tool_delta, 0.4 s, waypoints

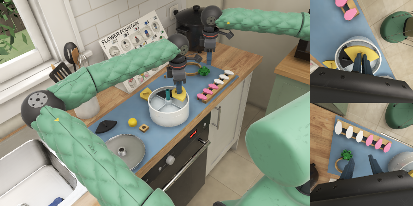R 194 641 994, 0 100 0, -16 0 -99, 43. L 38 656 804, 0 100 0, 3 0 -100, 5. Camera 799, -6 67 74, 100 10 0

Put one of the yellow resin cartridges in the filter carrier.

R501500500500501499500 L500500522500500500495
